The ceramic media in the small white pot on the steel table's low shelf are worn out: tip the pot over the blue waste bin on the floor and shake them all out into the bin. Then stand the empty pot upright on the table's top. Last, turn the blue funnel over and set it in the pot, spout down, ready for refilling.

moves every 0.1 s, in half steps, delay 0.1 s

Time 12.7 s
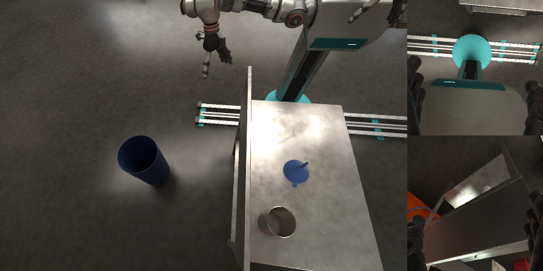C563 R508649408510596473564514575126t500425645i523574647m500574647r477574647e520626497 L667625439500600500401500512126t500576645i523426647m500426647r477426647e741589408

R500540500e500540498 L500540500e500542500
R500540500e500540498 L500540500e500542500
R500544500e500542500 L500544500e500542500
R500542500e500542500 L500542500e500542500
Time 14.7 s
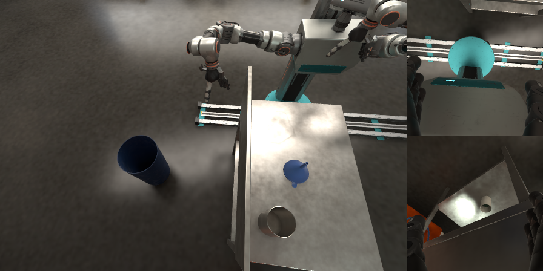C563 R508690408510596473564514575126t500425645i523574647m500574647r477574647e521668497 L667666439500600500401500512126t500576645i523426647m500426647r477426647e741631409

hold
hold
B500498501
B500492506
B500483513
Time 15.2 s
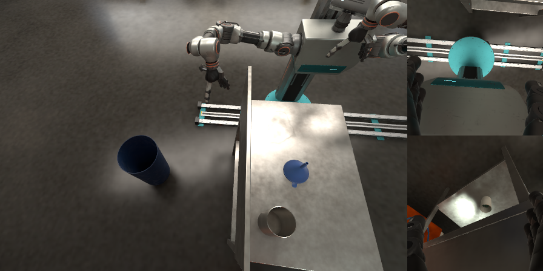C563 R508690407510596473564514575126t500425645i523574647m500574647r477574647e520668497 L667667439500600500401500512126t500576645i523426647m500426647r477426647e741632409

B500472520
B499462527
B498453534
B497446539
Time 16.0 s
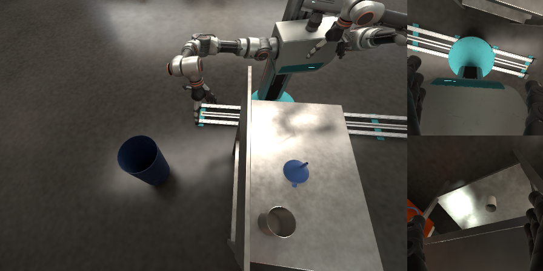C563 R492690380515596476548514587126t500425645i523574647m500574647r477574647e488668472 L640667443500600500400500491126t500576645i523426647m500426647r477426647e721632427

B485436547
B484439545
B483445542
B483452538
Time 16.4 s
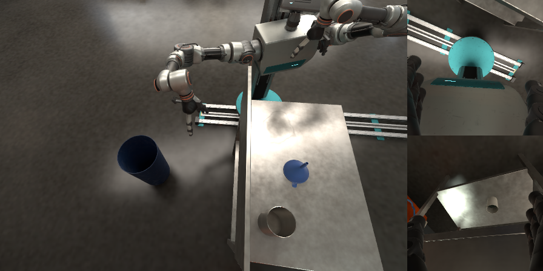C563 R483691364519596478535514593126t500425645i523574647m500574647r477574647e467668454 L621667447500600500403500477126t500576645i523426647m500426647r477426647e704632443

B485459533
B487467526
B489476519
B493486511
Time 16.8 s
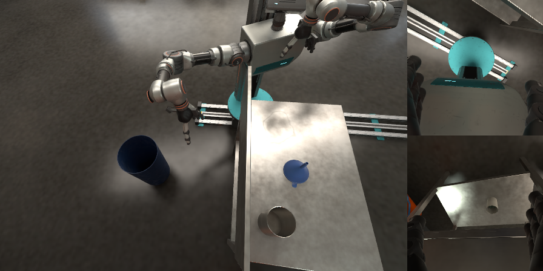C563 R479691355521596480526514596126t500425645i523574647m500574647r477574647e454668442 L610667450500600500405500468126t500576645i523426647m500426647r477426647e691632455

B498495504
hold
hold
hold
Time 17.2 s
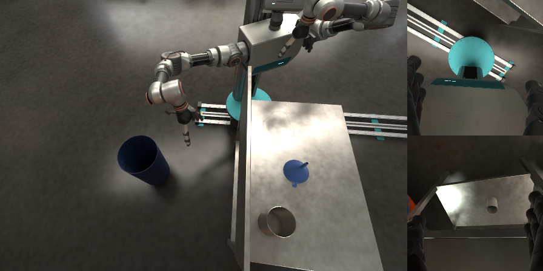C563 R480691354521596480525514596126t500425645i523574647m500574647r477574647e451668440 L608667451500600500406500467126t500576645i523426647m500426647r477426647e688632457

hold
hold
hold
hold
hold
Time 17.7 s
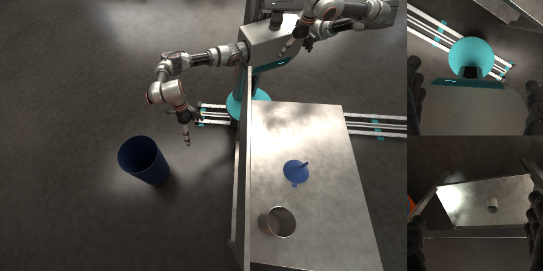C563 R479691354521596480525514596126t500425645i523574647m500574647r477574647e451668440 L608667451500600500406500467126t500576645i523426647m500426647r477426647e688632457

R505514497496492499500
R511532491494484499500
R516546488492478501500
R520554487488474500500
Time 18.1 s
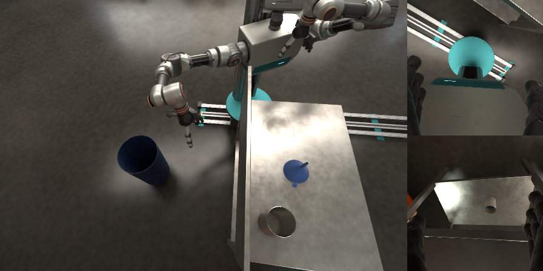C563 R481695353523595479517517597126t500425645i523574647m500574647r477574647e451671440 L608667451500600500406500467126t500576645i523426647m500426647r477426647e688632457

R524560485486470500500
R524564485484468500500
R526564488482468501500
R528564488482468501500
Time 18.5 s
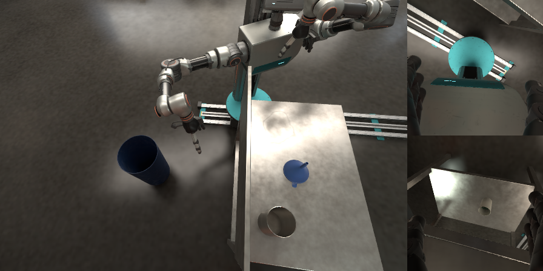C563 R486708349527593475495528596126t500425645i523574647m500574647r477574647e449680440 L608667451500600500406500467126t500576645i523426647m500426647r477426647e688632457

R532562490484468502500
R531562492484468502500
R533560495481468503500
R533560495479468503500
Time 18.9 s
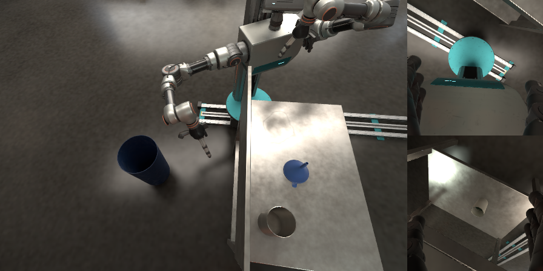C563 R493722347532590470471540587126t500425645i523574647m500574647r477574647e448690440 L608667451500600500406500467126t500576645i523426647m500426647r477426647e688632457

R533558495479468503500
R535556497481470503500e499534508
R538556499481470503500
R538556501479470505500
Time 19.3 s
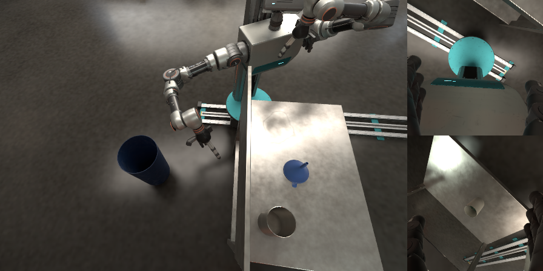C563 R501735346537586465450550571126t500425645i523574647m500574647r477574647e448699442 L608667451500600500406500467126t500576645i523426647m500426647r477426647e688632457

R538554501477470505500
R540552504479470505500
R542552506479472505500
R543550508477472505500
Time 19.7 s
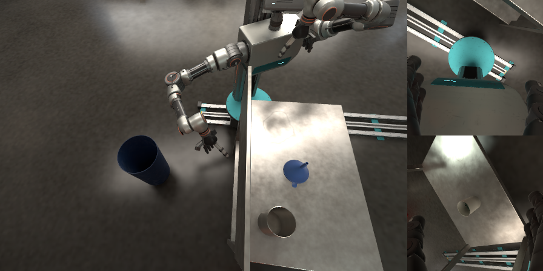C563 R510746347542582461434557549126t500425645i523574647m500574647r477574647e448707443 L608667451500600500406500467126t500576645i523426647m500426647r477426647e688632457

R543550508477472507500
R545548510477472507500
R547546513477472507500
R547546513477474507500
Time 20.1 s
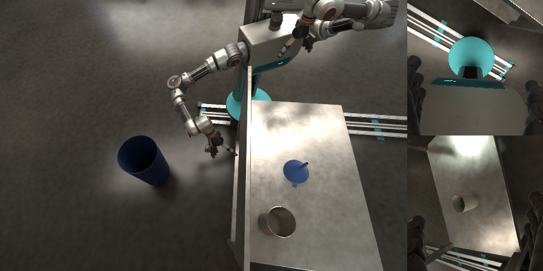C563 R520757349547577456423560523126t500425645i523574647m500574647r477574647e449716445 L608667451500600500406500467126t500576645i523426647m500426647r477426647e688632457

R549546513475474509500
R548546515475474509500
R550546517477474509500
R550546515477476509500
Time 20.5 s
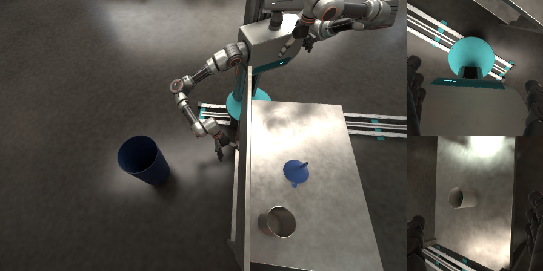C563 R531767352551572452417556496126t500425645i523574647m500574647r477574647e452725446 L608667451500600500406500467126t500576645i523426647m500426647r477426647e688632457

R549544513475476509500
R549544513472476510500
R551546511472476510500
R551546509474478511500
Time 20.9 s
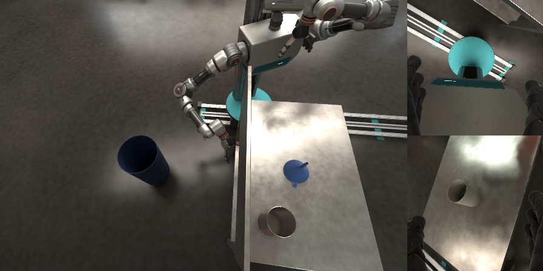C563 R542777354555566449417546470126t500425645i523574647m500574647r477574647e456734448 L608667451500600500406500467126t500576645i523426647m500426647r477426647e688632457

R549546509474478511500
R550546507472478510500
R552548503472478512500
R552548501472480512500
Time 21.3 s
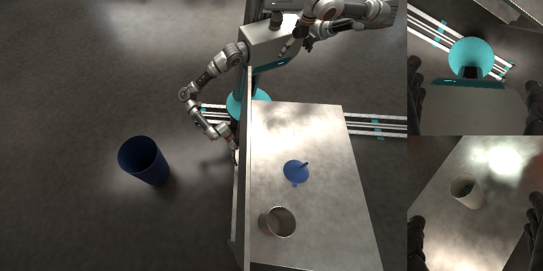C563 R553787356559560445420530448126t500425645i523574647m500574647r477574647e461744448 L608667451500600500406500467126t500576645i523426647m500426647r477426647e688632457

R553548499472480512500
R549550497474482512500
R544542492476484511500
R538534491481486507500
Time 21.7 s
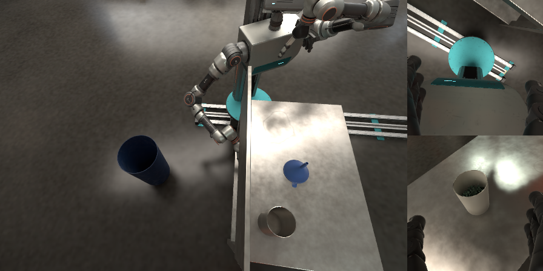C563 R565798355562554443427511432126t500425645i523574647m500574647r477574647e469752446 L608667451500600500406500467126t500576645i523426647m500426647r477426647e688632457

R527526492485490506500
R519520493489494505500
R511510495
hold
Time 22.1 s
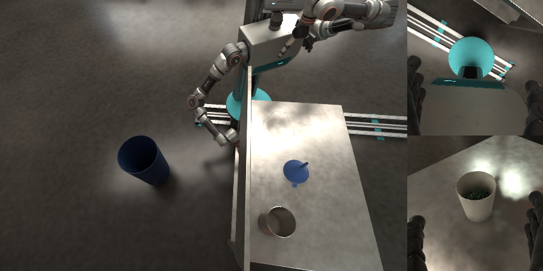C563 R570803353563551442432500427126t500425645i523574647m500574647r477574647e474756443 L608667451500600500406500467126t500576645i523426647m500426647r477426647e688632457

hold
R508518489t500502500i500497500m500497500r500497500
R519536476t500508500i500492500m500492500r500492500
R531548464t500510500i500494500m500494500r500494500
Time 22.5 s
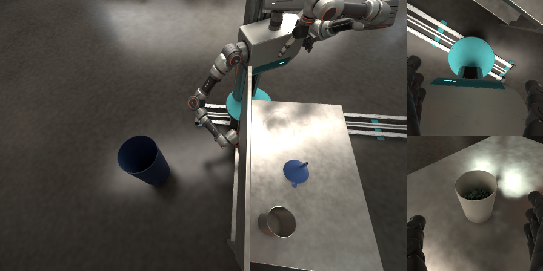C563 R572806351563551442432500427126t500426645i523572647m500572647r477572647e476756442 L608667451500600500406500467126t500576645i523426647m500426647r477426647e688632457

R536558459t500507502i500498501m500498501r500498501
R538558457498502502500t500499500i500499500m500499500r500499500
R540554459t500501499i500496499m500496499r500496499e576540489
R540550459i500497499m500497499r500497499
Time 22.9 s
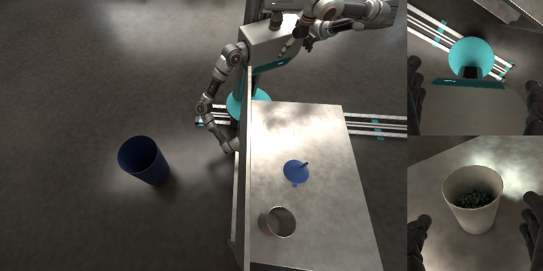C563 R580817343563551441432500427117t500432646i523566647m500566647r477566647e488762436 L608667451500600500406500467126t500576645i523426647m500426647r477426647e688632457

R540544459t500503499i500497499m500497499r500497499
R535536467t500502500i500499500m500499500r500499500
R525526477500502500500t500511502i500493501m500493501r500493501
R516516484t500500499i500499500m500499500r500499500
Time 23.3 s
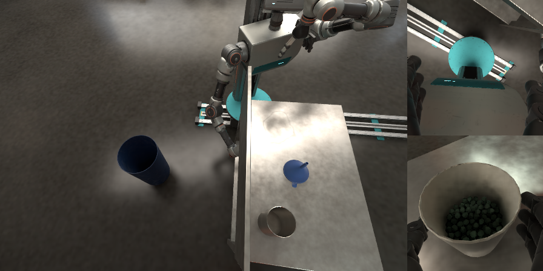C563 R588826335563551441432500427110t500435645i523563647m500563647r477563647e505770435 L608667451500600500406500467126t500576645i523426647m500426647r477426647e688632457

R510508489t500503500i500497500m500497500r500497500
R505504495t500497499i500502500m500502500r500502500
Ri500502500m500502500r500502500
hold
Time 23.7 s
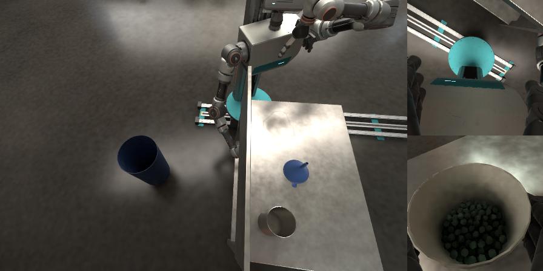C563 R590828333563551441432500427105t500438645i523561647m500561647r477561647e511771434 L608667451500600500406500467126t500576645i523426647m500426647r477426647e688632457

hold
Rt500503500i500498500m500498500r500498500
Rt500509500i500492500m500492500r500492500
Rt500512500i500489500m500489500r500489500
Ri500489500m500489500r500489500
Rt500506500i500489500m500489500r500489500
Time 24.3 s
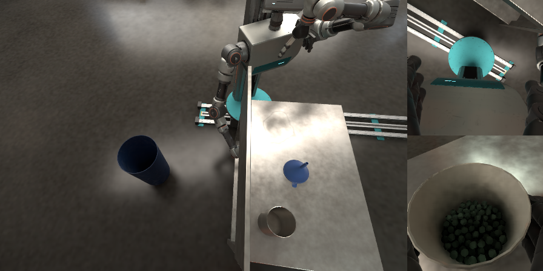C563 R590828333563551441431500427094t500444645i523555647m500555647r477555647e511771434 L608667451500600500406500467126t500576645i523426647m500426647r477426647e688632457

Rt500504500i500489500m500489500r500489500
Rt500505500i500489500m500489500r500489500
Rt500498500i500495500m500495500r500501500
Rt500499500i500501500m500500499r500500499
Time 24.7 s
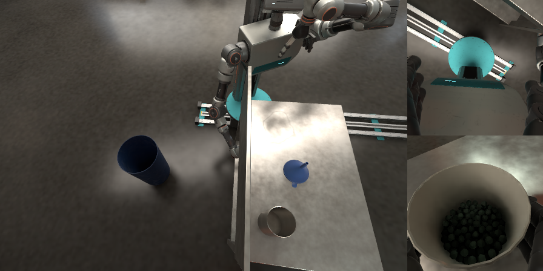C563 R590828333563551441431500427078t500448645i523542647m500544647r477545647e511771434 L608667451500600500406500467126t500576645i523426647m500426647r477426647e688632457

Rt500506500i500499500m500498500r500497500
Rt500514500i500496500m500495500r500493500
Rt500518500i500492499m500492500r500491500
Rt500515500i500492499m500491500
Rt500516499i500489499m500488499r500488499
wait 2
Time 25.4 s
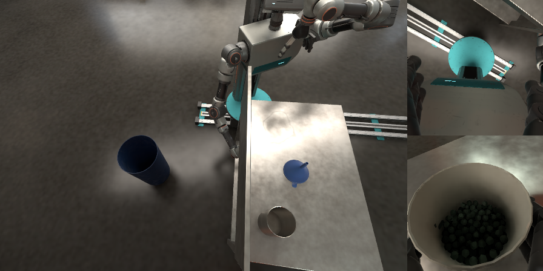C563 R590828333563551441431500427076t500450645i523541647m500544647r477545647e511771434 L608667451500600500406500467126t500576645i523426647m500426647r477426647e688632457

R500492500
R500484500
R498474498
R497464493500498500500
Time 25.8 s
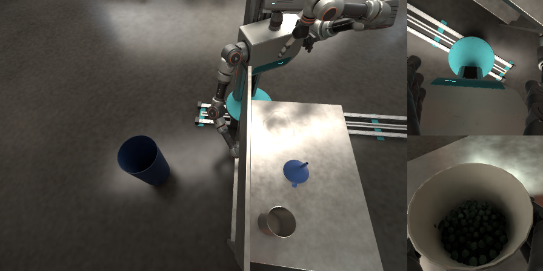C563 R590826333563551441431500427076t500450645i523540647m500543647r477545647e509770433 L608667451500600500406500467126t500576645i523426647m500426647r477426647e688632457

R498446486500496500500
R497428475500494500500
R497410479500488500500
R499402490500484500500
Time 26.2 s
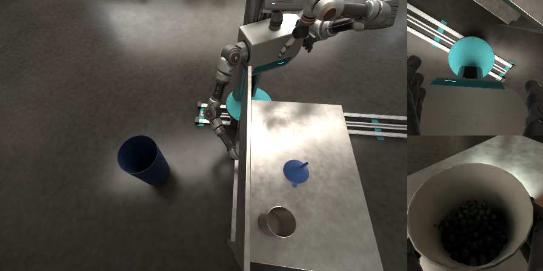C563 R589813329564551443434499425076t500450645i523540647m500543647r477545647e503764427 L608667451500600500406500467126t500576645i523426647m500426647r477426647e688632457

R502410500500484500500
R505426509502486500500
R505444511502490498500
R503462507500492498500
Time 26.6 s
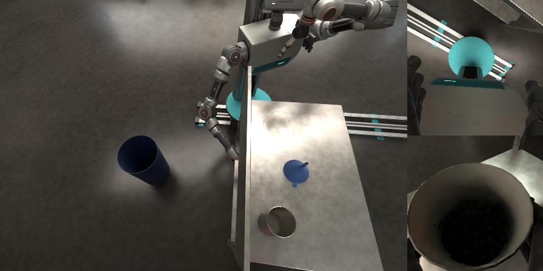C563 R590795330570551450442500419076t500450645i523540647m500543647r477545647e495755421 L608667451500600500406500467126t500576645i523426647m500426647r477426647e688632457

R501480504
hold
hold
hold
B499499497
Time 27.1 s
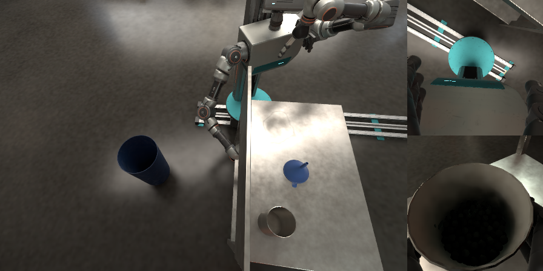C563 R590792331571551452444500417076t500450645i523540647m500543647r477545647e493753420 L608667451500600500406500467126t500576645i523426647m500426647r477426647e688632457

B498496489
B497492476
B494488464
B492484453
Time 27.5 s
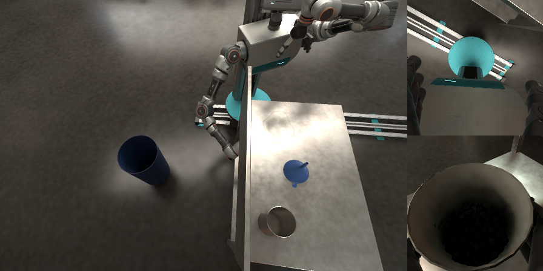C563 R582792331570551449441500419076t500450645i523540647m500543647r477545647e488753424 L605667451500600500404500471126t500576645i523426647m500426647r477426647e684632454

B492480443
B492477435
B492474430
B493472426
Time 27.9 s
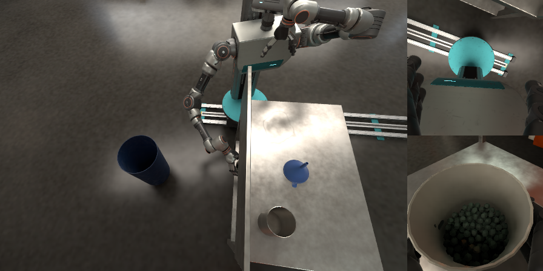C563 R542792336560551438428500430076t500450645i523540647m500543647r477545647e465753443 L584667450500600500401500487126t500576645i523426647m500426647r477426647e664632440

B494470424
B495470424
B498472427
B500474432
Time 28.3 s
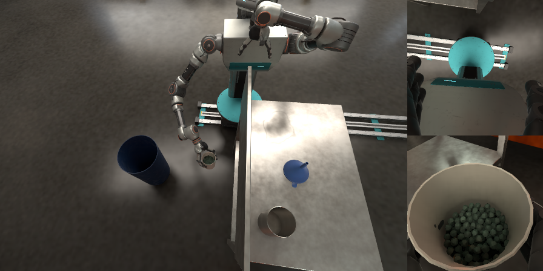C563 R489792350545551426414500448076t500450645i523540647m500543647r477545647e438753472 L555667452500600500400500510126t500576645i523426647m500426647r477426647e630632424

B500477439
B502480448
B503484458
B501489469
